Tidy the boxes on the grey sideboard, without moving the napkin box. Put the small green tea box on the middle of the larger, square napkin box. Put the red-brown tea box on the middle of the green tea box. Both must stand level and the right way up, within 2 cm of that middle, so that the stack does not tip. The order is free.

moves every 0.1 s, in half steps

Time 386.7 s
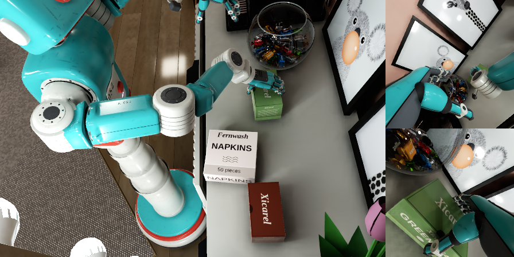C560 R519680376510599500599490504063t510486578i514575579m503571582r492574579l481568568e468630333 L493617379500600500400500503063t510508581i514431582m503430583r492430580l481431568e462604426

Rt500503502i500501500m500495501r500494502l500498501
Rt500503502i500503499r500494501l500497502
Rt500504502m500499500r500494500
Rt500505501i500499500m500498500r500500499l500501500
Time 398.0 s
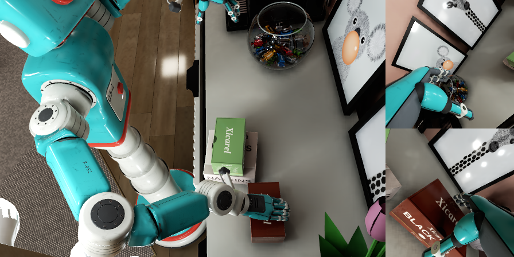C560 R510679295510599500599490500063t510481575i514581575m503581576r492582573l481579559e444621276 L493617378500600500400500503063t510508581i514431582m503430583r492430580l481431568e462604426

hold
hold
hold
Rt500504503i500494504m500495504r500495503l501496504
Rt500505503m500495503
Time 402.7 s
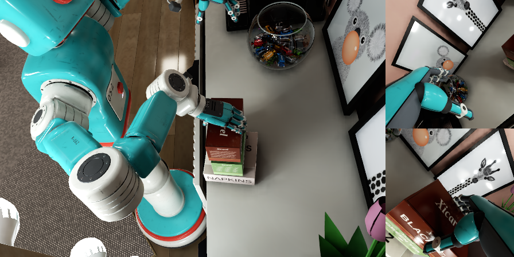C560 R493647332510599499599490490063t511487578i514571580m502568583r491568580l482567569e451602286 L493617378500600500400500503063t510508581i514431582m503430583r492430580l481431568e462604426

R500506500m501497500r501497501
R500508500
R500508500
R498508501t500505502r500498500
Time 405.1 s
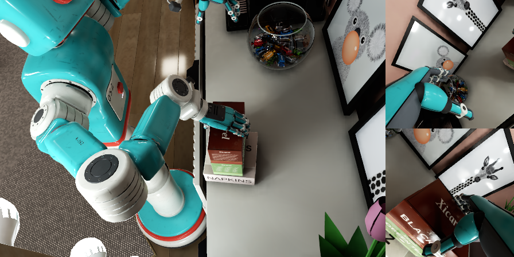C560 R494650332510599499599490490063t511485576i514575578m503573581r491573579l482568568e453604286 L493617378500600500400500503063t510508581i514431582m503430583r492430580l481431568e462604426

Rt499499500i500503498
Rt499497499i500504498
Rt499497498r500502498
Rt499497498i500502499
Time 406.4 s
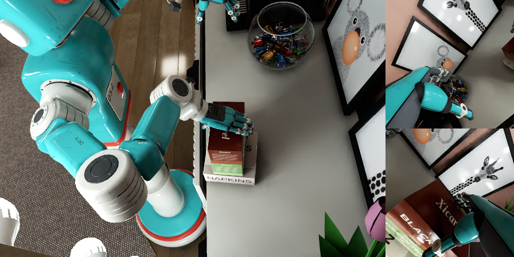C560 R494650332510599499599490490063t510481574i514581575m503582576r491582573l481578560e453604286 L493617378500600500400500503063t510508581i514431582m503430583r492430580l481431568e462604426

hold
hold
R498488501
R498476501
R497458499
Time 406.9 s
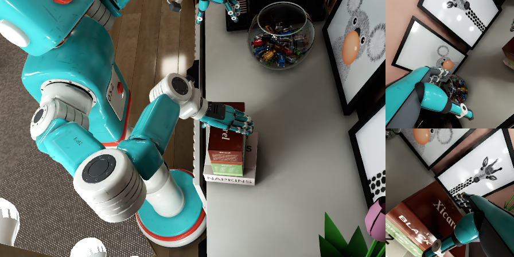C560 R494648332510599499599490490063t510481574i514581575m503582576r491582573l481578560e452603286 L493617378500600500400500503063t510508581i514431582m503430583r492430580l481431568e462604426

R497442499
R496430502
R496426502
R496434502
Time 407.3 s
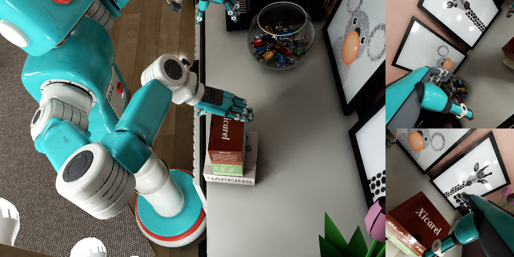C560 R494636332510599499599490490063t510481574i514581575m503582576r491582573l481578560e449597286 L493617378500600500400500503063t510508581i514431582m503430583r492430580l481431568e462604426

R496448500
R497462499
R498476501
R498488501
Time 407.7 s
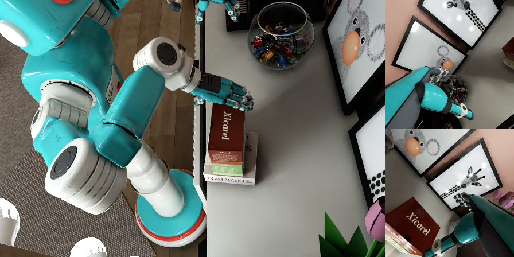C560 R494626332510599499599490490063t510481574i514581575m503582576r491582573l481578560e447594286 L493617378500600500400500503063t510508581i514431582m503430583r492430580l481431568e462604426

hold
hold
hold
hold
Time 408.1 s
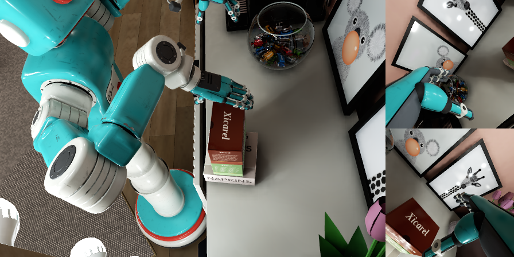C560 R494625332510599499599490490063t510481574i514581575m503582576r491582573l481578560e447594286 L493617378500600500400500503063t510508581i514431582m503430583r492430580l481431568e462604426

hold
hold
hold
hold
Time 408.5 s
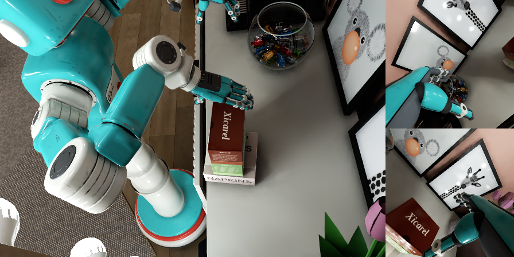C560 R494625332510599499599490490063t510481574i514581575m503582576r491582573l481578560e447594286 L493617378500600500400500503063t510508581i514431582m503430583r492430580l481431568e462604426

done
